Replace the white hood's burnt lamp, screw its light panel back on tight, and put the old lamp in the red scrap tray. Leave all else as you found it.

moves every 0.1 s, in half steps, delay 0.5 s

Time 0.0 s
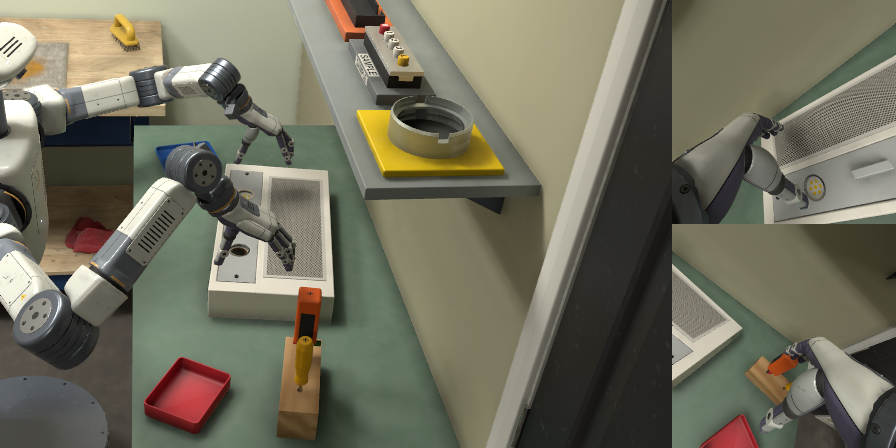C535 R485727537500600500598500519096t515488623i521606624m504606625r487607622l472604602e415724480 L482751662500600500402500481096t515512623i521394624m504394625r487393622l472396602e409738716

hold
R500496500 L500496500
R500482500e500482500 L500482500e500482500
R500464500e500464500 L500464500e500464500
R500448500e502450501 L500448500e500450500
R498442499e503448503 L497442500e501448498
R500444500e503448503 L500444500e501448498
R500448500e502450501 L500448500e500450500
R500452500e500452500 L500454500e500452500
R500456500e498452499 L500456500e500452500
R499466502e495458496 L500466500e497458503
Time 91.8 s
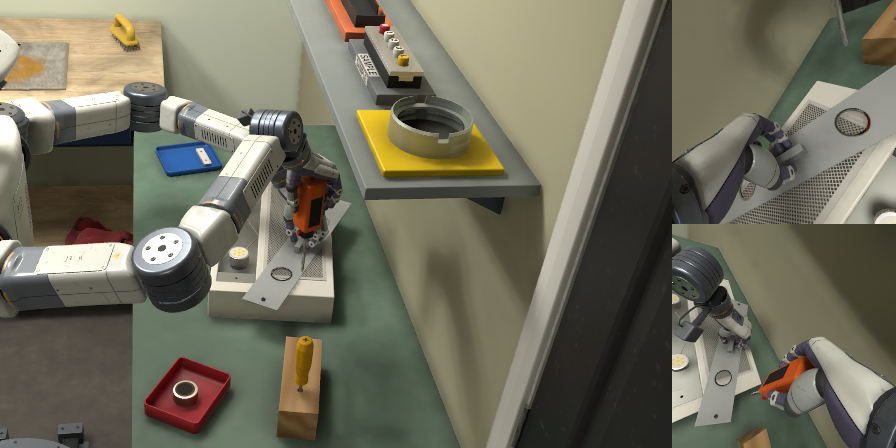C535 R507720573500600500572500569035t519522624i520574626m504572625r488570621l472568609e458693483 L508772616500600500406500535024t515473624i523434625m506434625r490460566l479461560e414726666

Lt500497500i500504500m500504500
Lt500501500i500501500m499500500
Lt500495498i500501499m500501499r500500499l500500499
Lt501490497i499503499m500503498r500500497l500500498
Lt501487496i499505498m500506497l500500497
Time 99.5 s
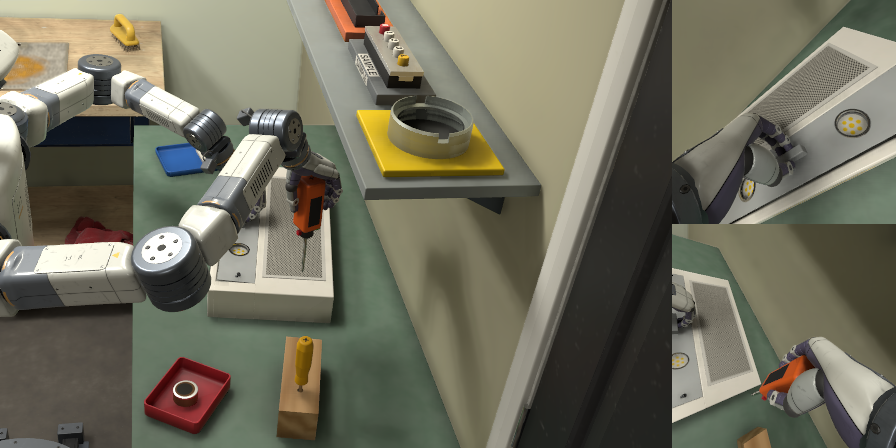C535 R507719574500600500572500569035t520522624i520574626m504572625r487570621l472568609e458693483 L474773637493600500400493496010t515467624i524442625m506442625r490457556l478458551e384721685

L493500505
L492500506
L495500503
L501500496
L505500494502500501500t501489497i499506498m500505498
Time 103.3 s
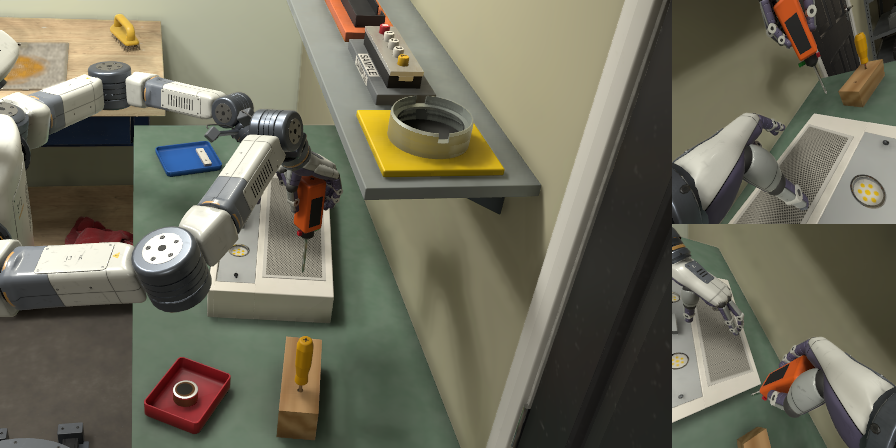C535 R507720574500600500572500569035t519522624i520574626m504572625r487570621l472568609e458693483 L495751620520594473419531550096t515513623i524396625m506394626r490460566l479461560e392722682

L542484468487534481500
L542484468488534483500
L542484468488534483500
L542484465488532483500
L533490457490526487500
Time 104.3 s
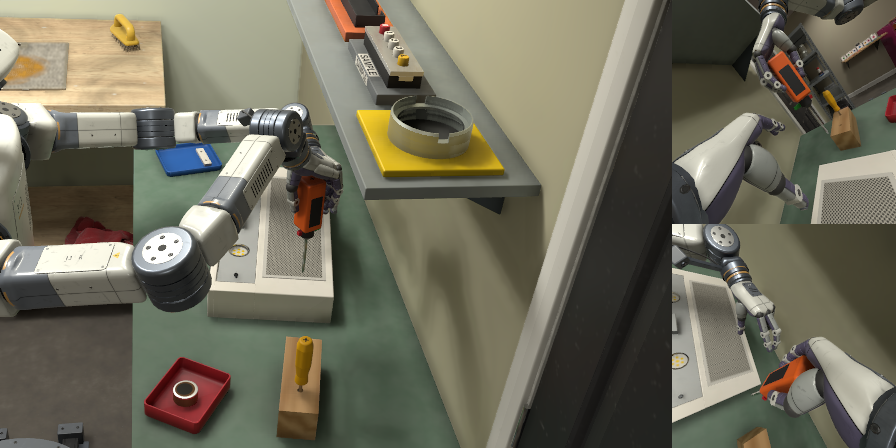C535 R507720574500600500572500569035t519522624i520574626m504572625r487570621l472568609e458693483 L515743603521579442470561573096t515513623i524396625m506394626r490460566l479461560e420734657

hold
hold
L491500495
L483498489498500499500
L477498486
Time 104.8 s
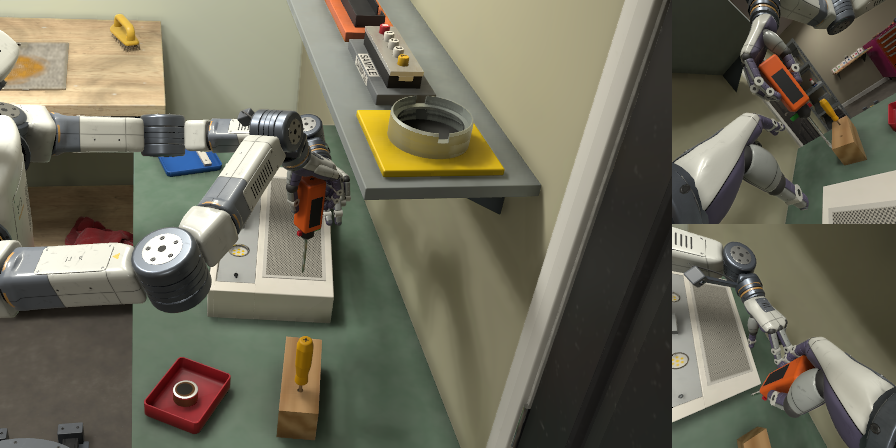C535 R507720573500600500572500569035t519522624i520574626m504572625r487570621l472568609e458693483 L518742592519577439477564574096t515513623i524396625m506394626r490460566l479461560e427733647

L477500486
L480500486
Rt500534488i501480495r500496499 L482500487
L486500491
L495500496i502497499
L512500510
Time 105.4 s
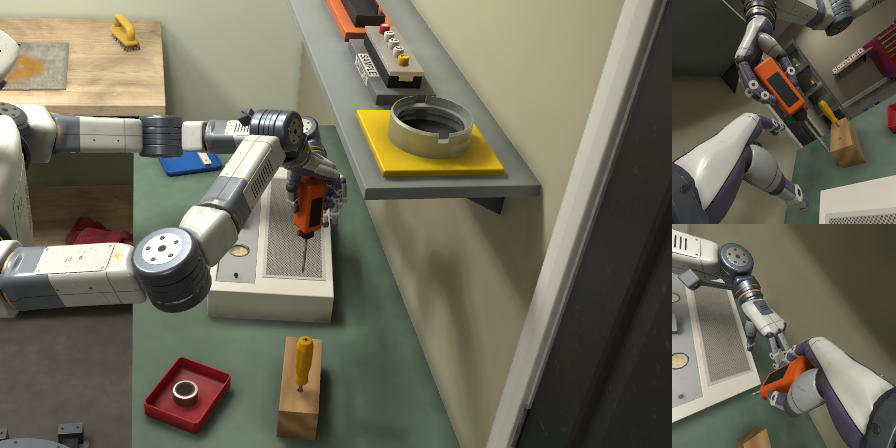C535 R507720573500600500572500569035t519522624i520574626m504572625r487570621l472568609e458693483 L516742590519577439478564573096t515513623i524396625m506394626r490460566l479461560e425735650

L525498523i501497499
L529498550i500499500
L524500572
L515500572
L508500556
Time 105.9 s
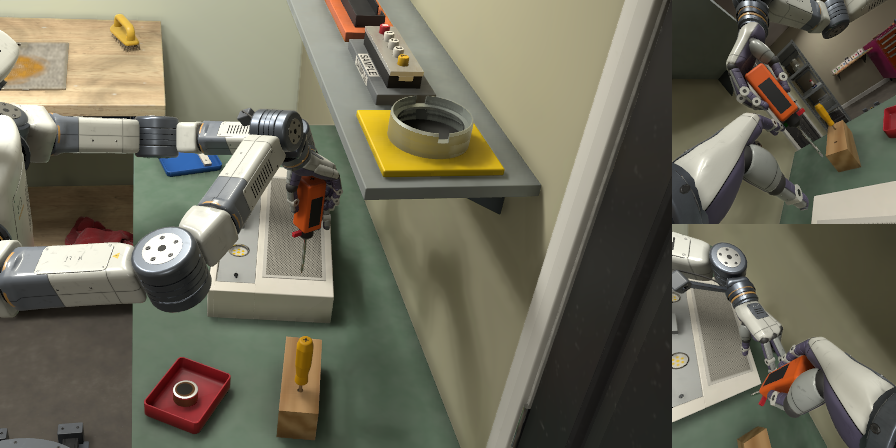C535 R507720573499600500572501569035t519522624i521574626m504572625r487570621l472568609e458693483 L512743588519576439477564573096t515513623i523396625m506394626r490460566l479461560e423737652

L504498529
L501498511
hold
hold
hold
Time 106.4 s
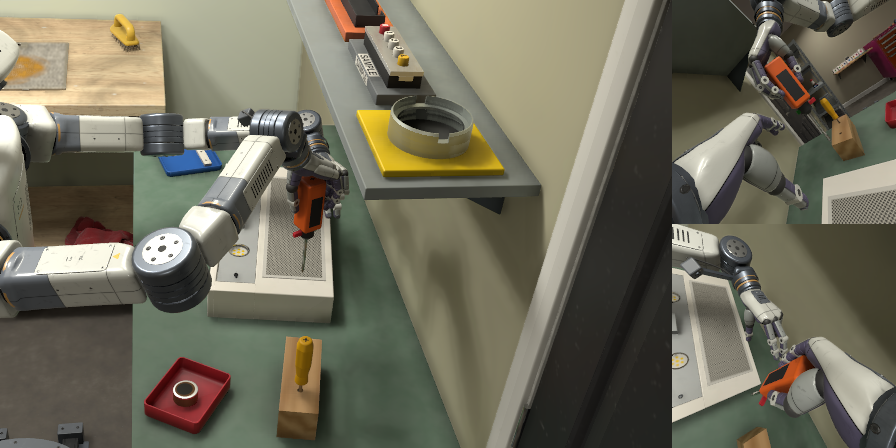C535 R507720573500600500572500569035t519522624i521574626m504572625r487571621l472568609e458693483 L517743600519576438478565573096t515513623i524394624m506394626r490460566l479461560e426733649

B500504502
B500514508
L499500502 B500528516
B501542524
R496496515498498499500t501533488m500490497r501496499 B502553529
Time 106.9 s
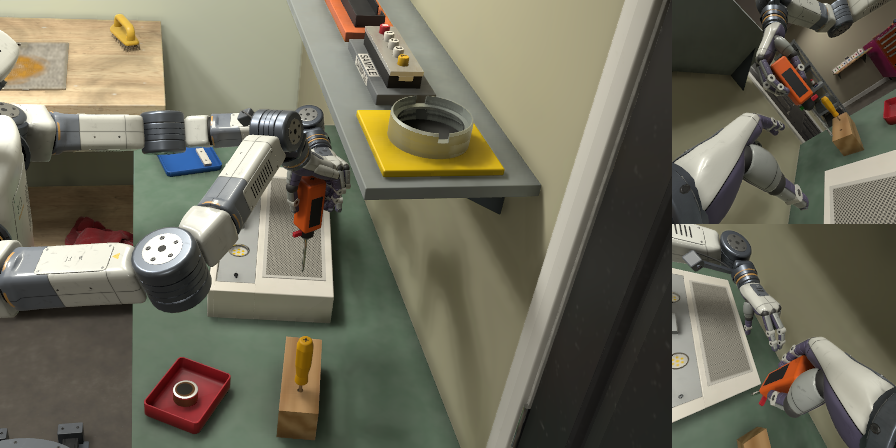C535 R507720573500600500572500569035t519522624i521574626m504572625r487571621l472568609e458693483 L518742604519576438478565573096t515513623i524394624m506394626r490460566l479461560e427731648

B502561534
B504563535
B506561535
R500498500 B506554531
B506544525
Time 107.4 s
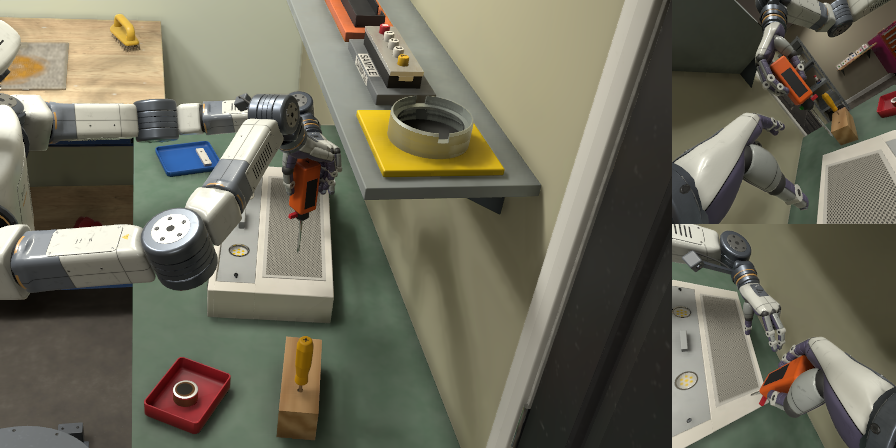C535 R503719593500600500569500573035t519522624i521574626m504572625r487571621l472568609e459693497 L513742624522577440474564572096t515513623i524394624m506394626r490460566l479461560e421731661

B506532518
B503517510
hold
hold
hold
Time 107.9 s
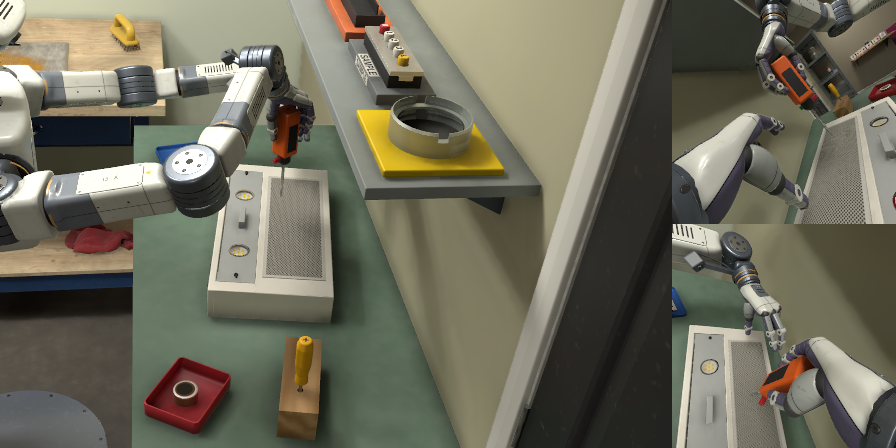C535 R492720644500600500559500581035t519522624i521574626m504572625r488571621l472568609e459693542 L497743676530576442465565568096t515513623i524394624m506394626r490460566l479461560e401731700

Rt501534488
hold
hold
hold
hold
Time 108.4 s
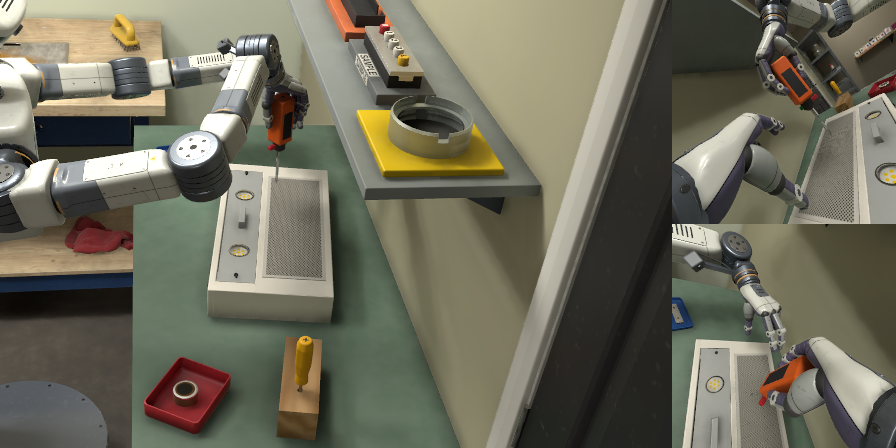C535 R489719653500600500557500582035t519522624i521574626m504572625r488571621l472568609e459693555 L494742684531576443464564567096t515513623i524394624m506394626r490460566l479461560e396731711

hold
hold
hold
R493498512500504500500 L486498507500496503500
R485500527500512500500 L470498514503490505500
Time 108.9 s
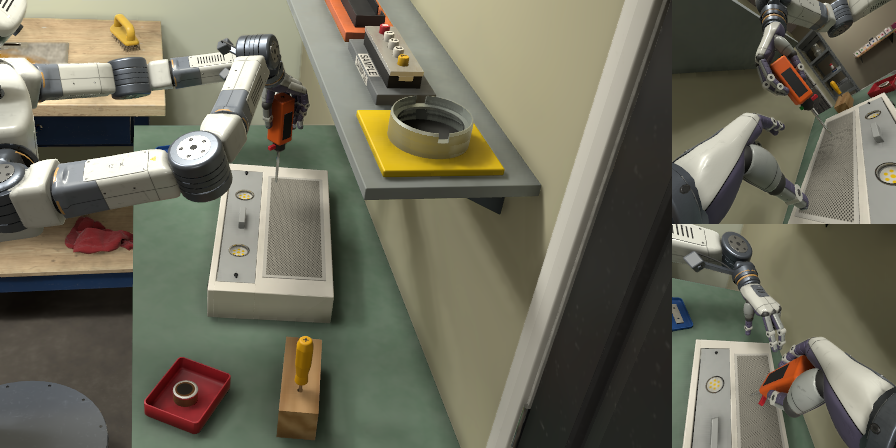C535 R489719653500600500557500582035t520522624i521574626m504572625r488571621l472568609e459693555 L494742685531576443464564567096t515513623i524394624m506394626r490460566l479461560e396731711

R472502552500520500500 L443496528507480511500
R461504572500528500500 L421496539508474515500
R453504585500534500500 L406494544509468518500
R450504591498536499500 L400496545510466519500e374482577
R452506593498538499500 L402494543510466519500
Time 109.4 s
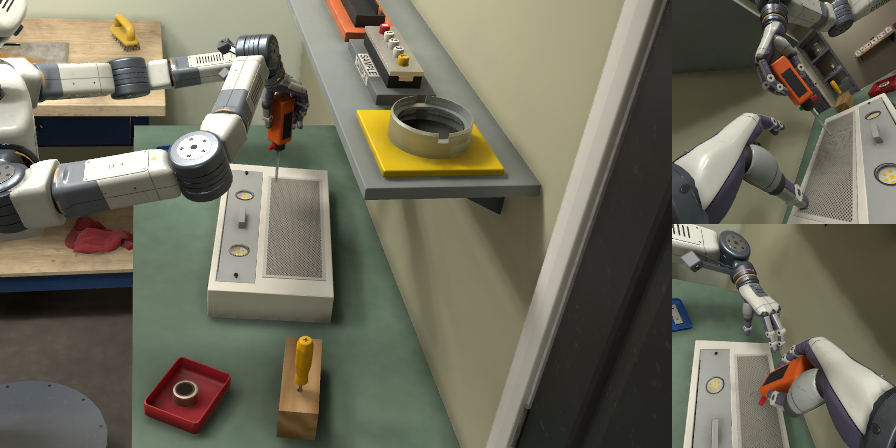C535 R489720654500600500558500581035t520522624i521574626m504572625r488571621l472568609e459693555 L493742685531577444462564567096t515513623i524394624m506394626r490460566l479461560e395732712

R452506593501538498500 L400494545509466520500
R455510585501534498500 L400494545509466520500
R461516572500530500500 L400496545511466522500
R476524545500518500500 L403494545512466520500
R489528519 L403496545511466522500
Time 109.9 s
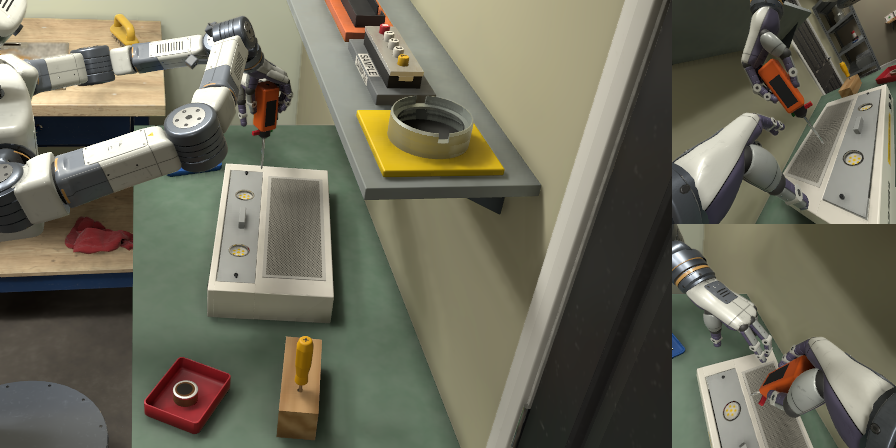C535 R480721671499600500575501566035t520522624i521574626m504572625r488571621l472568609e455689572 L476742695532584457441554561096t515513623i524394624m506394626r490460566l479461560e370734730

R500522500501502498500 L405494546511466522500
Ri499479494 L406496544511466522500
L406496544512466520500
L402496546512466520500
L404496547509466520500
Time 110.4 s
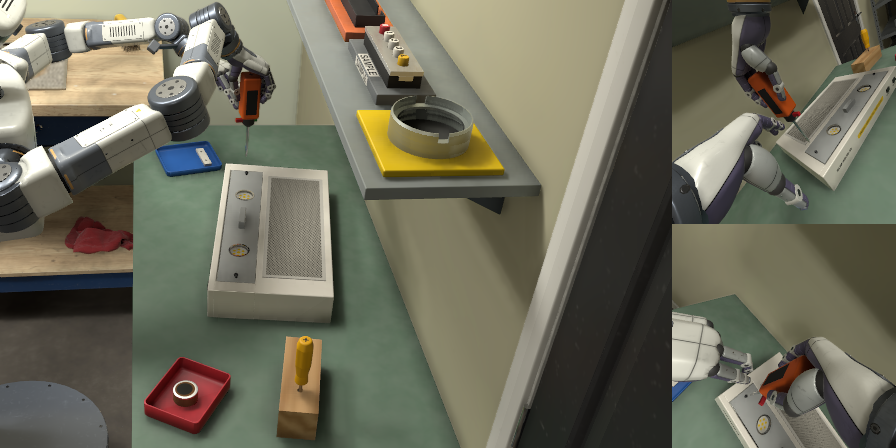C535 R470726690500600500590500544035t520522624i521574626m504572625r488571621l472568609e444687595 L449741708527593475416535541096t515513623i524394624m506394626r490460566l479461560e341725739

L406496547509466520500
L412496544509468520500
L417496540510470519500
L433496533508476515500
L452498523507484511500
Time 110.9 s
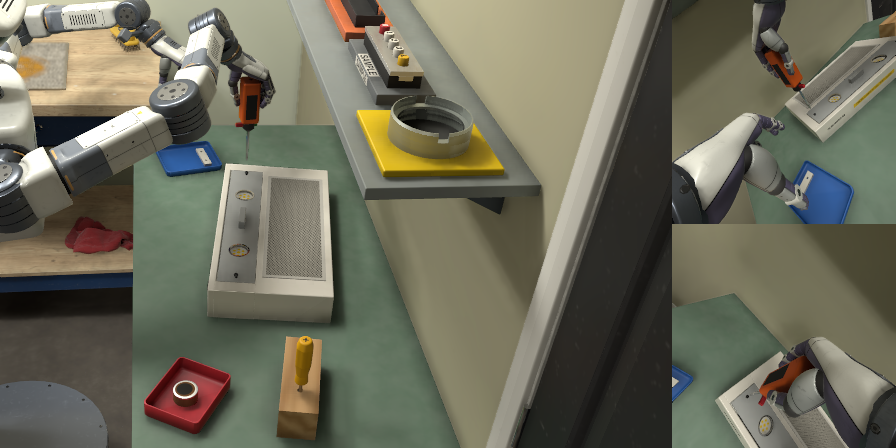C535 R470728690500600501590500544035t520522624i521573626m503572625r488570621l472568609e445689595 L425741719515598490403517517096t515513623i524394624m506394626r490460566l479461560e317717738

L477500512
L492500504500498503500
L500500500
hold
hold
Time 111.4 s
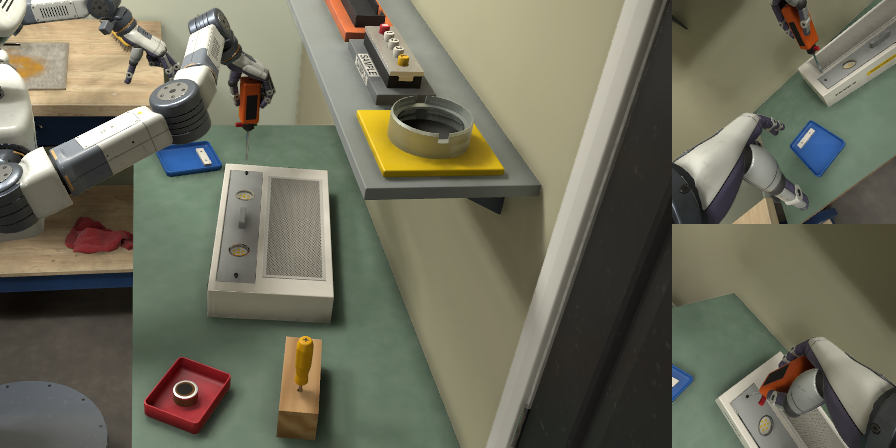C535 R470728690500600501590500544035t520522624i521573626m503572625r488570621l472568609e445689595 L406740729503600499400503494096t515513623i524394624m506394626r490460566l479461560e301712733

hold
hold
R500496500
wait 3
R498512499499500502500
R501526498
R501534498
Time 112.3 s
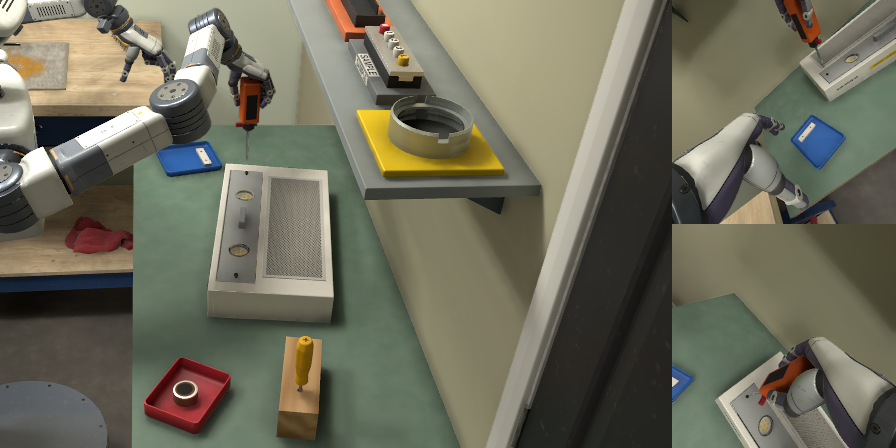C535 R470728690500600501590500544035t520522624i521573626m503572625r488570621l472568609e445689595 L403740730501600500400500491096t515513623i524394624m506394626r490460566l479461560e299711732

R503528500
R500522500
R500516500
R498512499
R500510500
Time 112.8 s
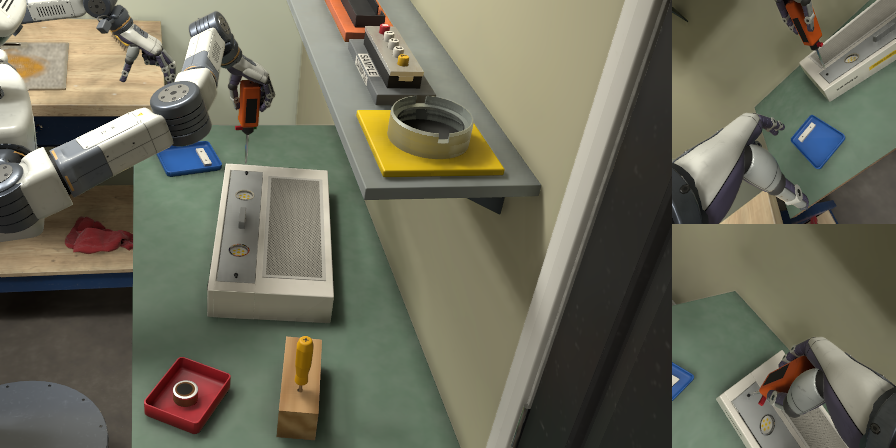C535 R470731690499600500590501544035t520522624i521573626m503572625r488570621l472568609e445690595 L403740730501600500400501491096t515513623i524394624m506394626r490460566l479461560e299711732

R500512500
R498518499
R498518499t501535487m501490497
Rt501536486i499478494
Rt501537486i499477494m501489497
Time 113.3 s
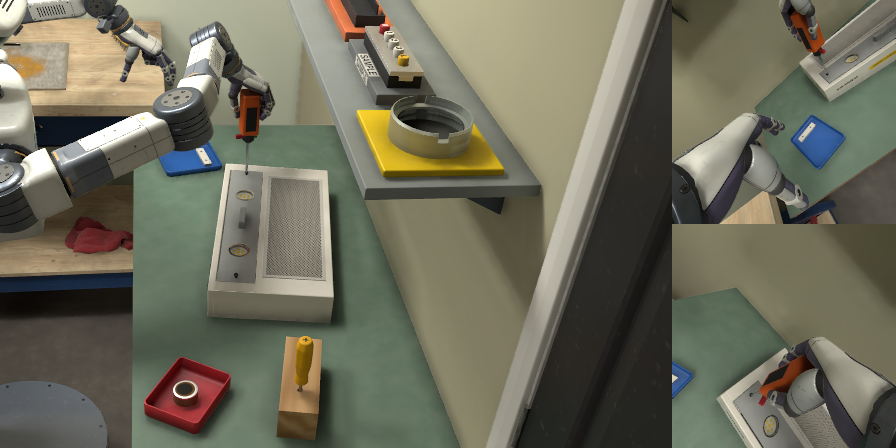C535 R471736690499600500590501544035t520522624i521573626m503572625r488570621l472568609e446692595 L403740730501600500400501491096t515513623i524394624m506394626r490460566l479461560e299711732

Rt501538485
Ri500476493
Rt500538485
hold
hold
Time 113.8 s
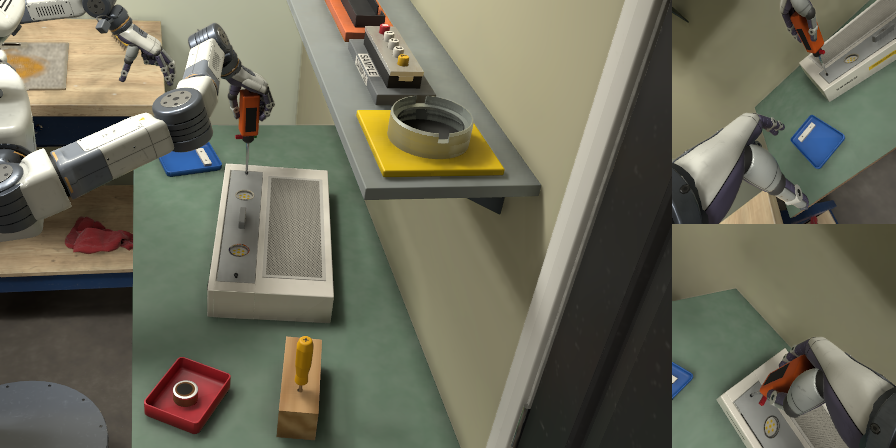C535 R470736690500600501590499544035t520523624i520574626m504572625r488570621l472568609e446693595 L403740730501600500400501491096t515513623i524394624m506394626r490460566l479461560e299711732

hold
hold
R500516500
hold
hold
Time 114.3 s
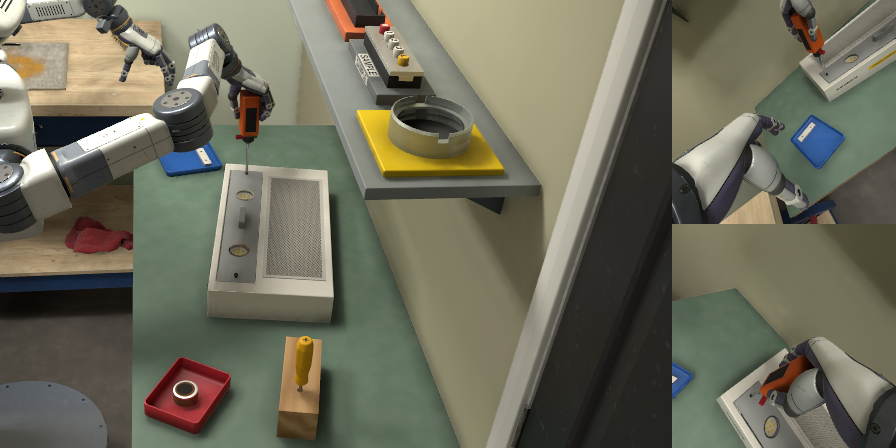C535 R470737690500600501590499544035t520523624i519574625m504572625r488570621l472568609e446693595 L403740730501600500400501491096t515513623i524394624m506394626r490460566l479461560e299711732

hold
R501516498
hold
R500516500
R500516500
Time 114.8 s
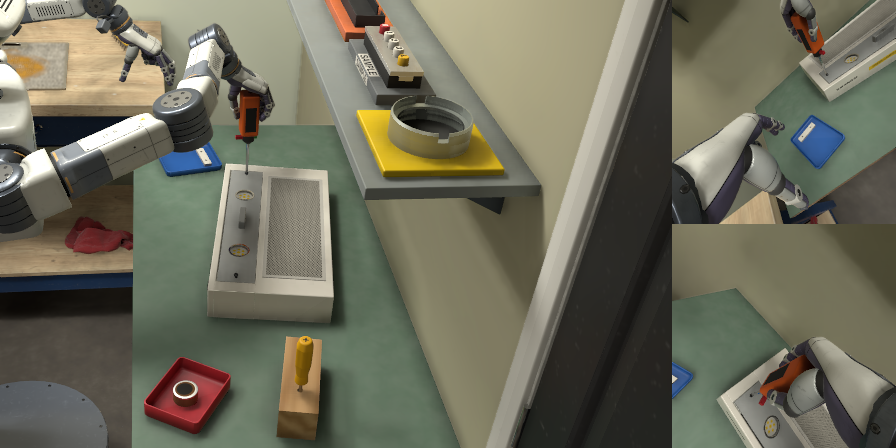C535 R470737690500600501590500544035t520523624i519574625m504572625r488570621l472568609e446693595 L403740730501600500400501491096t515513623i524394624m506394626r490460566l479461560e299711732

hold
Rt499538485r500497500
hold
hold
R500516500
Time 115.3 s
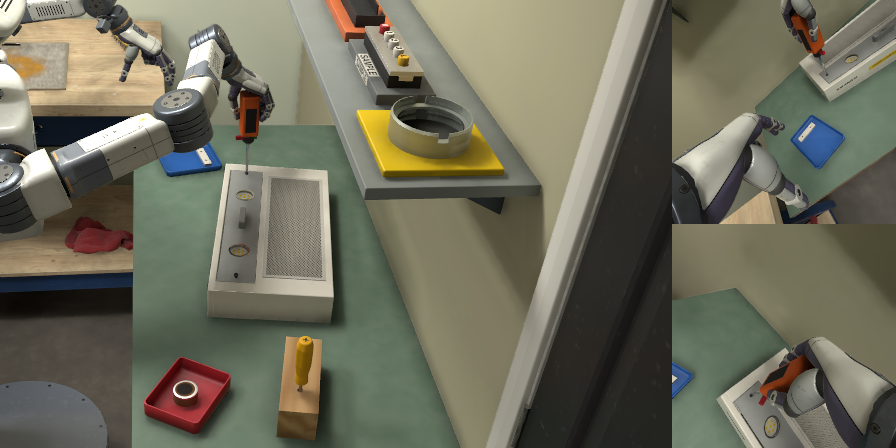C535 R470737690500600501590500544035t520523624i519574625m504572625r488570621l472568609e446693595 L403740730501600500400501491096t515513623i524394624m506394626r490460566l479461560e299711732

hold
R500516500
hold
hold
hold
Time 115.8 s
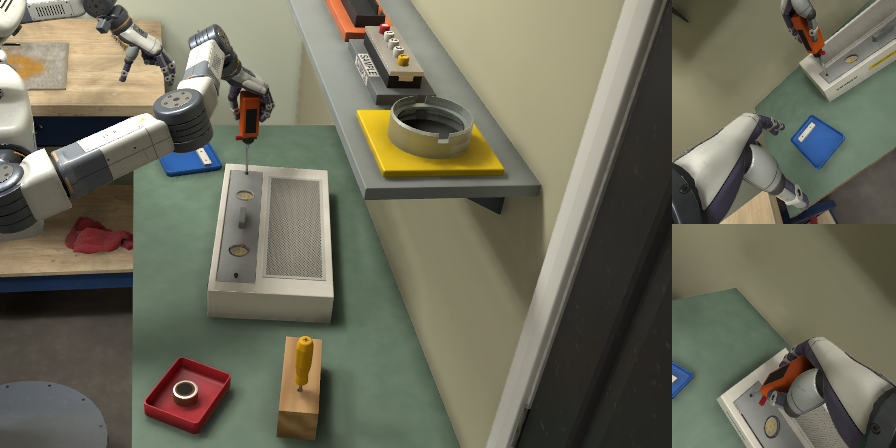C535 R470737690500600501590500544035t520523624i519574625m504572625r487570621l472568609e446693595 L403740730501600500400501491096t515513623i524394624m506394626r490460566l479461560e299711732

hold
R501516498
hold
hold
hold
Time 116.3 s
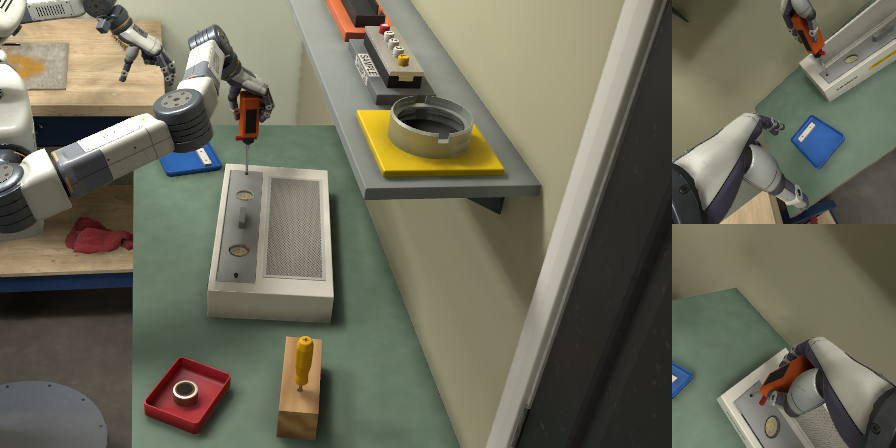C535 R470737690500600501590500544035t520523624i519574625m504572625r487570621l472568609e446693595 L403740730501600500400501491096t515513623i524394624m506394626r490460566l479461560e299711732

hold
hold
Rt498538485i501477493r500496499
hold
hold
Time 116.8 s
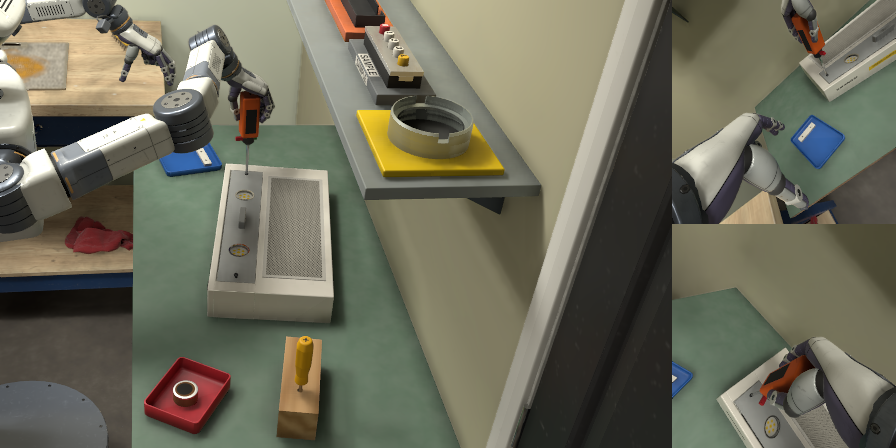C535 R470737690500600501590500544035t520523624i519574625m504572625r487570621l472568609e447693594 L403740730501600500400501491096t515513623i524394624m506394626r490460566l479461560e299711732

hold
Rt505539485i499480495m500488496
hold
Rt510540484r500493498
hold
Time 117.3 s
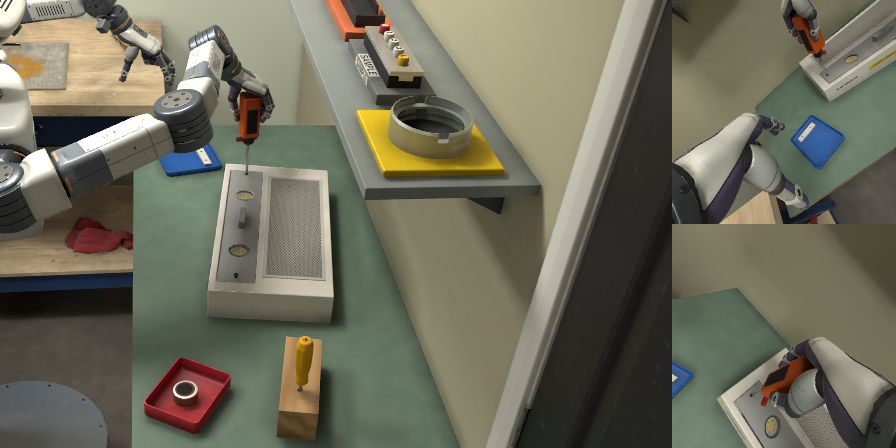C535 R470737690500600501590500544035t515522624i521572625m504573625r487572622l472568609e447693594 L403740730501600500400501491096t515513623i524394624m506394626r490460566l479461560e299711732

Rt515540485i499484496
R507514498t518540485i499486496r500493499
hold
Rt520540485m499489497
hold
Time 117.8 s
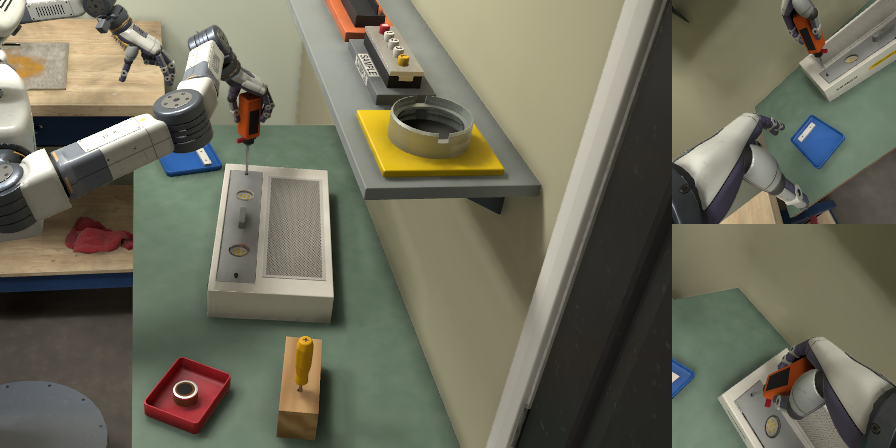C535 R470738690500600501589500545035t508521624i521569625m505573625r488576622l472568609e447693594 L403740730501600500400501491096t515513623i524394624m506394626r490460566l479461560e299711732

Rt521540485i498487496r499493499
hold
R504510498
R504502498
R503496500499504502500t521541484i499485496
R503494500499502502500
R503492500500492500500
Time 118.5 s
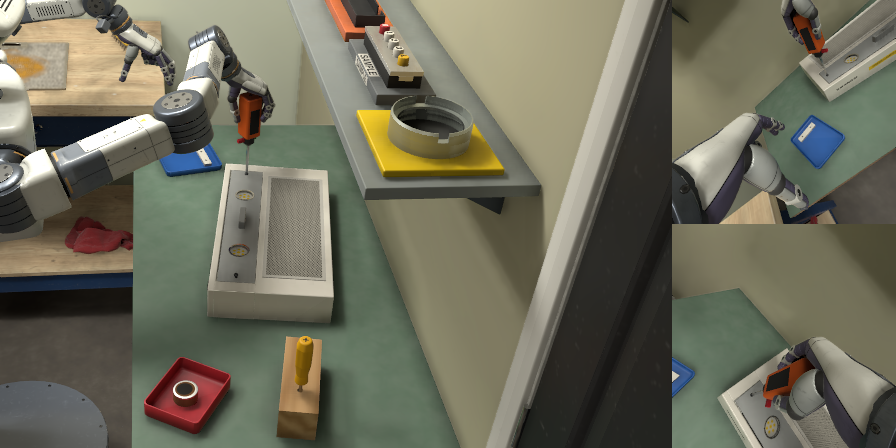C535 R470738690500600501589500546036t509520624i522569625m505573625r488576622l472568609e447693594 L403740730501600500400501491096t515513623i524394624m506394626r490460566l479461560e299711732

R500492500501480498500
R500492500501468498500
R498492499500464500500
R497492500500464500500t515539484i498482495m499489496r500494499
R496492502500466500500t513537485i499480495
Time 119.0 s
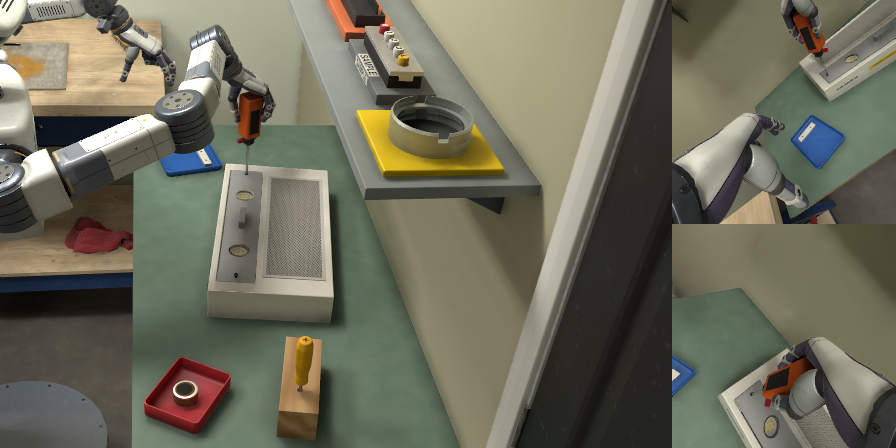C535 R470737690499600500588501547036t510520624i521570625m505573625r487576622l472568609e447693594 L403740730501600500400500491096t515513623i524394624m506394626r490460566l479461560e299711732

R494492501500466500500
R494492501500468500500t508535486i500478494m500490497r500496500
R494490498500472500500t504533487r501497500
R494490498500474500500t501532488m500492498r501497500
R496490499502480501500t498530489i500478494m500493498r501497499
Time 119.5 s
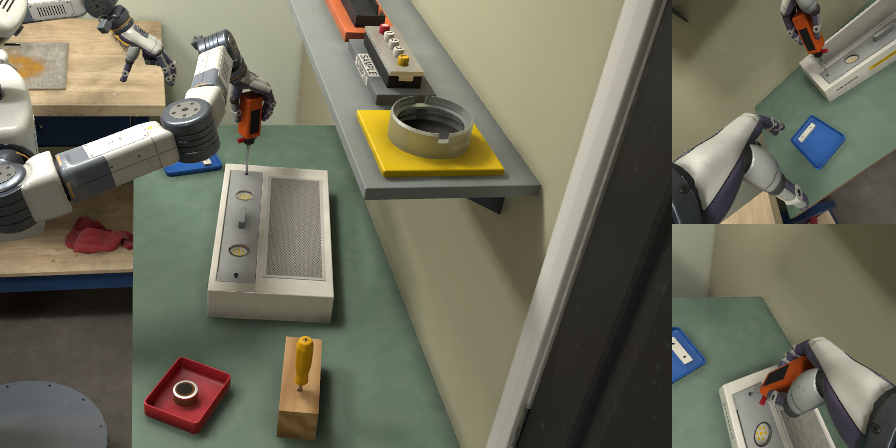C535 R470737689499600499574501567036t520522624i521573626m504573625r487573621l472568609e450695589 L404740730501600500400500491096t515513623i524394624m506394626r490460566l479461560e299711732

R498500499t494529490m501495498
Rt493528491r500498500
hold
Rt493528491m501494498
R498494499t493529490r500497499
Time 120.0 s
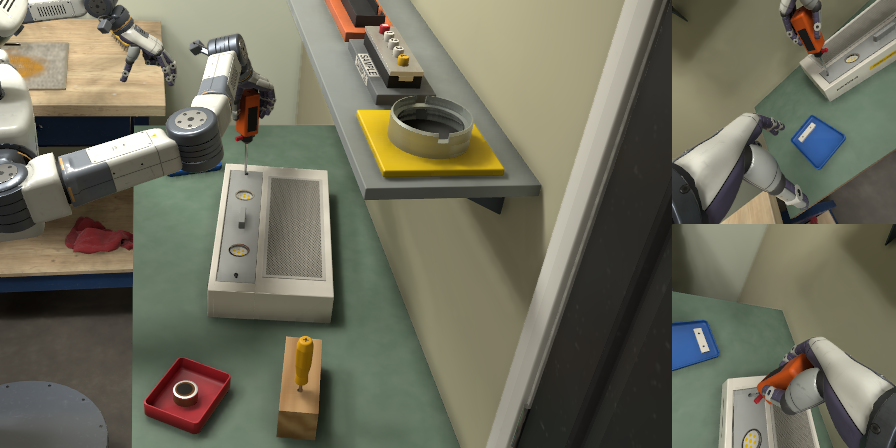C535 R470736689500600499551501586032t531525623i519575626m503569625r488566621l472568609e452698586 L403740730500600500400500491096t515513623i524394624m506394626r490460566l479461560e299711732

R498480499
R501462496t493530490i501479495
R499442479498506499500t492530490
R501434454498512499500
R501448420498520499500t492530489
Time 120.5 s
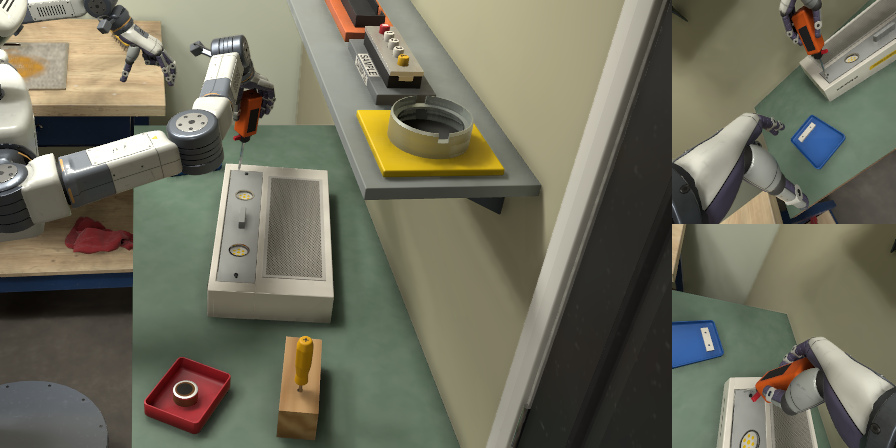C535 R470736689499600500547500588033t528524624i519575626m503570625r488565621l472568609e453699585 L403740730500600500400500491096t515513623i524394624m506394626r490460566l479461560e299711732

R504476392498526499500
R506496377498530499500
R507498376497532497500
R504498379497532497500t495533488m501492497
R504498379497532497500
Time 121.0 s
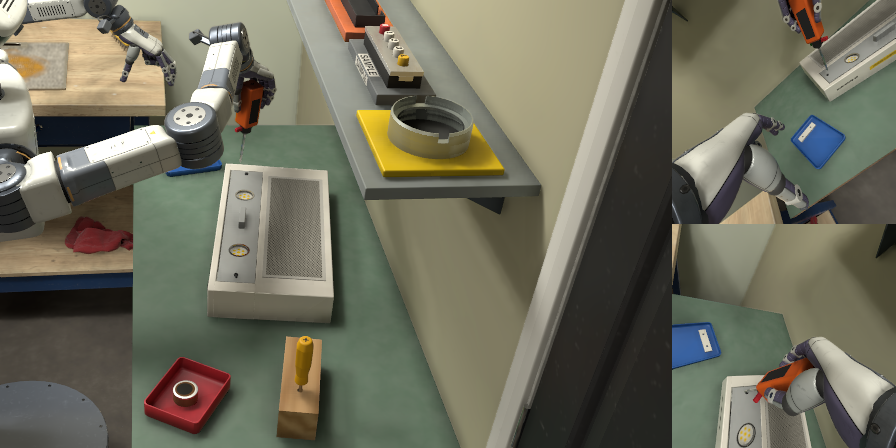C535 R470727685500600499550501587034t524523624i519574626m503571625r487567621l472568609e453693583 L403740730501600500400500491096t515513623i524394624m506394626r490460566l479461560e299711732

R503500378498532499500
R504498376496532499500
R506498377496532499500
R506498377496532499500
R506498377497530497500
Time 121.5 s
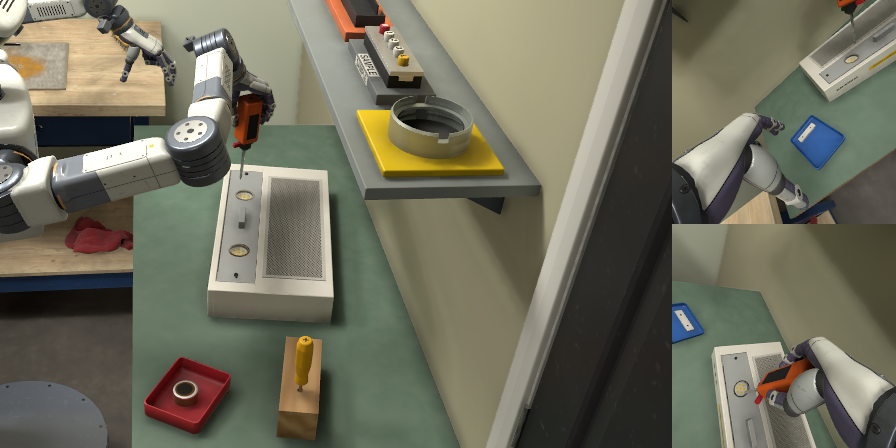C535 R471724660501600498568500574035t521522624i520573626m503571625r487568622l472568609e457688558 L404740730501600500400501491096t515513623i524394624m506394626r490460566l479461560e299711732

R506498377497530497500
R506498377496532499500
R506498377496532499500
R505500382496530499500
R504500394498528499500
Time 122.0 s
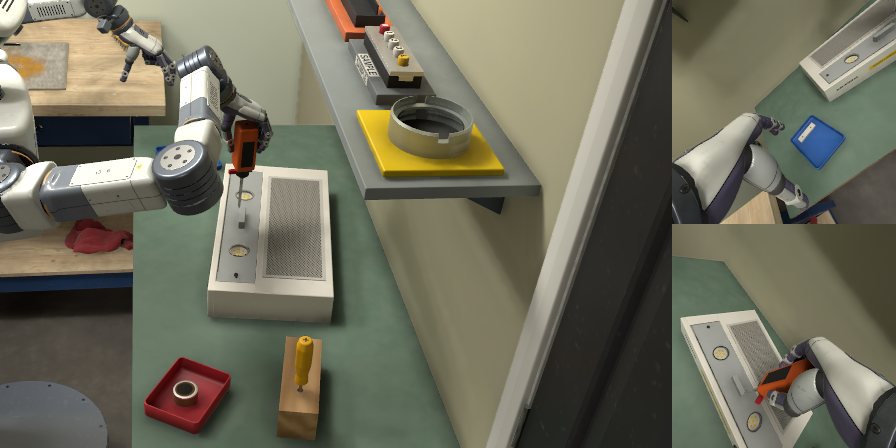C535 R472724631502600496585500553035t520522624i520573626m503571625r487569622l472568609e456688534 L403740730501600500400501491096t515513623i524394624m506394626r490460566l479461560e299711732

R503508424498520499500e471512444
R503516456498512499500t495533488i501481495r501493498e481508466
R501514483497504500500
R501506496
hold
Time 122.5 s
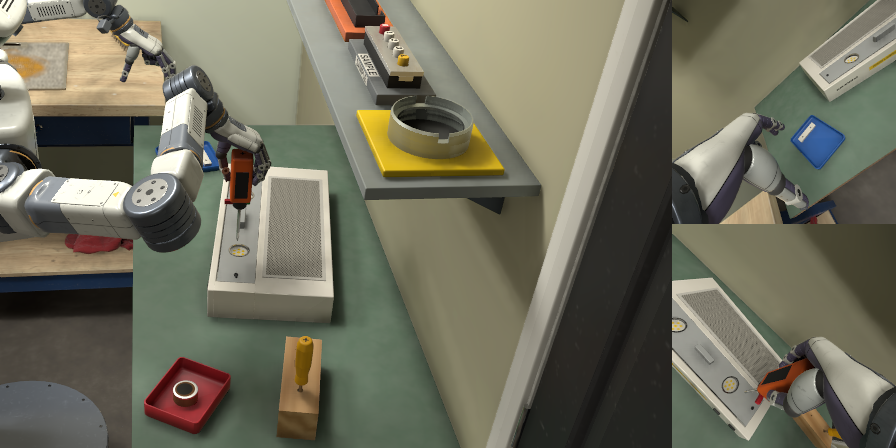C535 R474725598503600494596499527035t520522624i520573626m503572625r487569622l472568609e449691512 L403740730501600500400501491096t515513623i524394624m506394626r490460566l479461560e299711732

hold
Rt497535487
hold
hold
R499510504496500499500
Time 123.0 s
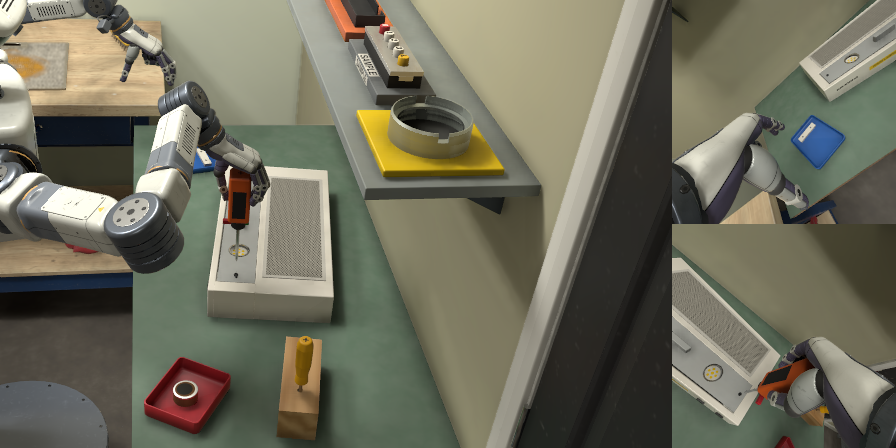C535 R474727587503600493598499517035t519522624i521573626m503572625r487570622l472568609e445693504 L403740730501600500400501491096t515513623i524394624m506394626r490460566l479461560e299711732

R498524509493500499500
R498532509493500499500
R498530506
R497522503
R499518502
R500512500
R500510500
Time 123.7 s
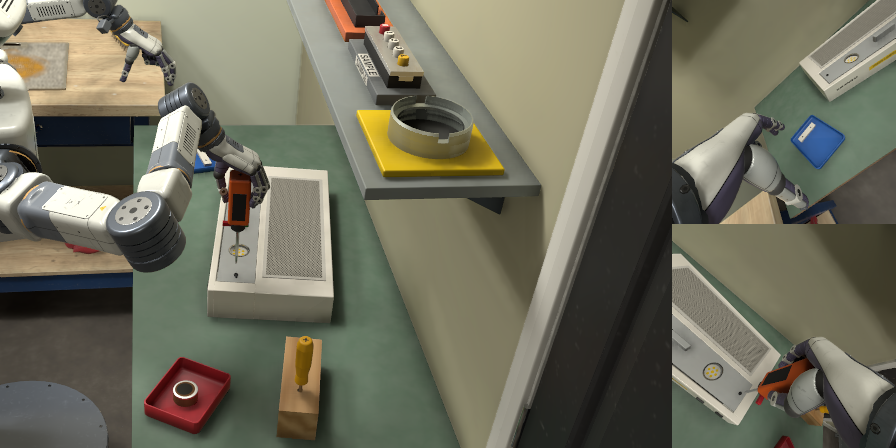C535 R474729588503599490598499518036t518522624i521573626m504572625r487570622l472568609e446693505 L403740730501600500400501491096t515513623i524394624m506394626r490460566l479461560e299711732

R500512500t498535487r501492497
R500516500
R498516499
hold
Rt499537486i500480495m500491497r501493498
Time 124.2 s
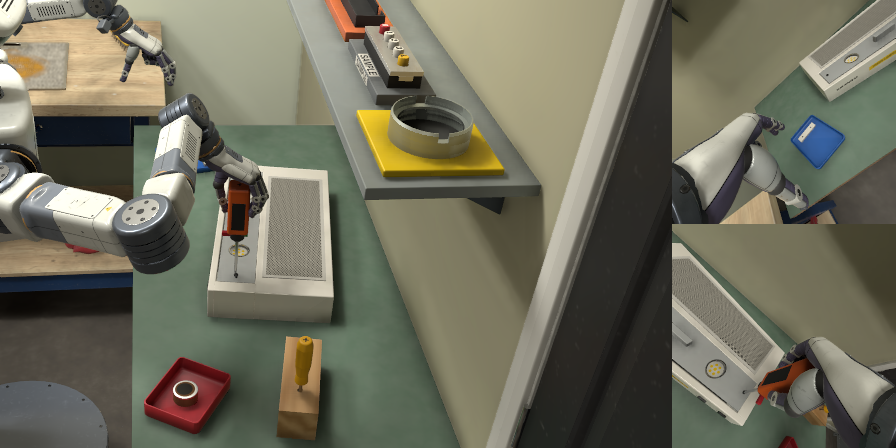C535 R474736589503599489598499517036t518522624i521573626m504572625r487570622l472568609e447695506 L403740730501600500400501491096t515513623i524394624m506394626r490460566l479461560e299711732

hold
Rm500490497
Ri499480495r501494498
Rt500537486
hold
